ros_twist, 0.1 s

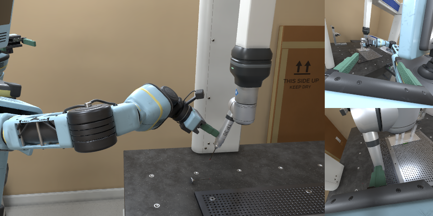R 529 -653 1157, 59 -58 -56, -70 -71 0, 0. L 286 79 1398, 3 -100 -7, -100 -3 -4, 110. Camera -279 -1043 1557, 75 57 -34, 61 -80 2

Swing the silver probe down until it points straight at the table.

right_twist: {linear: {x: 0.033, y: -0.031, z: -0.010}, angular: {x: -0.06, y: -0.04, z: 0.01}}
right_gripper: {position: 0.000}
left_twist: {linear: {x: 0.000, y: -0.004, z: 0.003}, angular: {x: 0.00, y: 0.00, z: 0.00}}
left_gripper: {position: 0.110}
